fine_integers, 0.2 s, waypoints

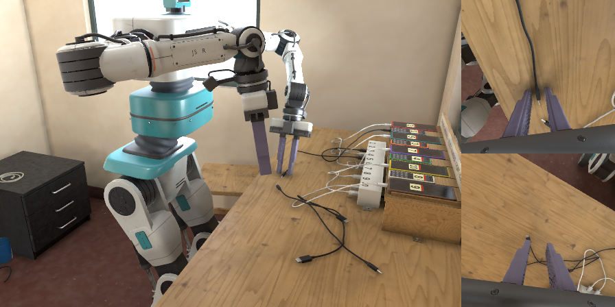R 437 -312 212, 18 0 -98, -34 94 -6, 30. L 381 107 16, -1 -34 -94, 100 -3 0, 25. Base. Camera 663 -1071 557, -35 86 -37, 93 37 0
43730,-31208,21239,-5162,29150,-473,3000,38112,10696,1596,20650,20077,-3652,2474,0,0,0

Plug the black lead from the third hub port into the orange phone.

43741,-31230,21224,-5160,29149,-473,3000,38107,10697,1596,20651,20076,-3644,0,-2,1,1
